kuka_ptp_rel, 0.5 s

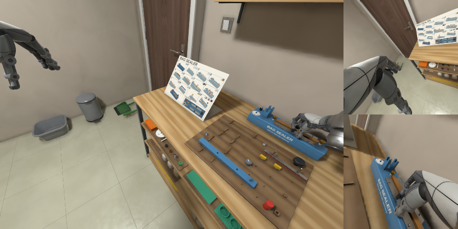R joints 33 92 -58 104 41 -31 67, 627 -573 77, 15 -1 -99, 97 -18 15, 5, tips 17 36 122, 19 66 124, 7 49 68, -12 47 60. L joints 58 112 -23 131 102 -76 48, 473 399 414, 0 0 -100, -100 0 0, 104, tips 9 10 133, 25 -112 135, 6 -113 135, -11 -113 131. Torso joints 660. Base. Camera 138 4 569, 76 5 -65, 6 -100 0

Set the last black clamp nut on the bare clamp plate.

R: PTP_REL {A1 -0.38, A2 -0.30, A3 0.08, A4 -0.20, A5 -0.56, A6 0.13, A7 0.30}
R: GRIP(0.0)
